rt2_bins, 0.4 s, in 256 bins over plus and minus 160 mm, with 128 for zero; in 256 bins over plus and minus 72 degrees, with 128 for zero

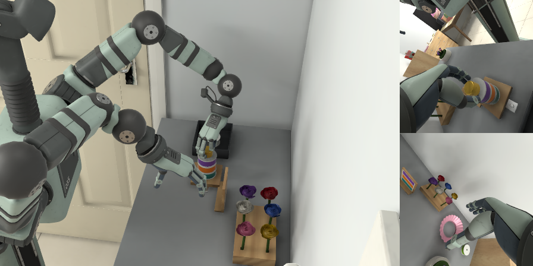R 411 -103 306, 0 0 -100, 100 0 0, 81, tips 13 -10 103, 18 89 104, 3 90 105, -11 90 102. L 467 234 113, 0 -1 -100, 48 88 0, 41, tips 12 -12 104, 20 -66 105, 5 -67 105, -8 -34 54. Base. Camera 483 -871 1112, -3 76 -65, 100 4 1

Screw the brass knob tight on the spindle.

0 128 128 128 128 128 128 0 128 128 128 128 128 128 128 128 128 128 128 128 127 128 128 128 129 209 123 128 128 128 128 128 128 128 128 128 128 128 128 128 128 128
